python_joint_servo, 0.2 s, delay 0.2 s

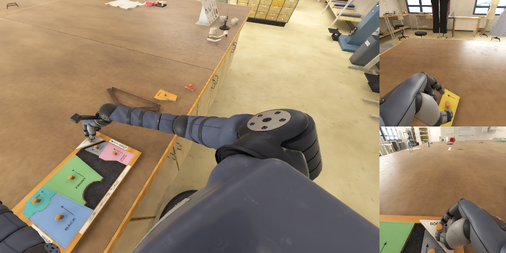R joints 47 4 -46 64 43 -48 41, 656 94 57, -9 60 -79, 99 14 0, 3, tips 15 32 124, 16 56 125, 6 45 62, -10 42 56, -22 41 51. L joints 37 12 10 67 -46 -94 124, 593 541 69, 42 42 -80, 70 -71 -1, 23, tips 15 -20 125, 15 -73 125, 6 -43 74, -10 -40 66, -22 -39 60. Torso joints 674. Base. Camera 103 -49 594, 41 -39 -82, -69 -72 0
right.servo_j([0.823, 0.069, -0.804, 1.121, 0.751, -0.834, 0.712])
right.gripper.move(0.003)
right.move_thumb(0.015, 0.032, 0.124)
right.move_index(0.016, 0.056, 0.125)
right.move_middle(0.006, 0.045, 0.062)
right.move_ring(-0.010, 0.042, 0.056)
right.move_little(-0.022, 0.041, 0.051)
left.servo_j([0.654, 0.214, 0.172, 1.167, -0.810, -1.644, 2.158])
left.gripper.move(0.023)
left.move_thumb(0.015, -0.020, 0.125)
left.move_index(0.015, -0.073, 0.125)
left.move_middle(0.006, -0.043, 0.074)
left.move_ring(-0.010, -0.040, 0.066)
left.move_little(-0.022, -0.039, 0.060)
torso.move(0.674)
base.move(0.000, 0.000, 0.000)

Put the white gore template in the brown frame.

right.servo_j([0.811, 0.066, -0.804, 1.115, 0.744, -0.818, 0.713])
right.gripper.move(0.000)
right.move_thumb(0.016, 0.044, 0.121)
right.move_index(0.018, 0.046, 0.122)
right.move_little(-0.021, 0.041, 0.051)
left.servo_j([0.699, 0.230, 0.188, 1.023, -0.823, -1.601, 2.246])
left.move_thumb(0.016, -0.020, 0.125)
left.move_middle(0.006, -0.044, 0.074)
left.move_little(-0.021, -0.039, 0.060)
base.move(0.000, 0.000, 0.001)
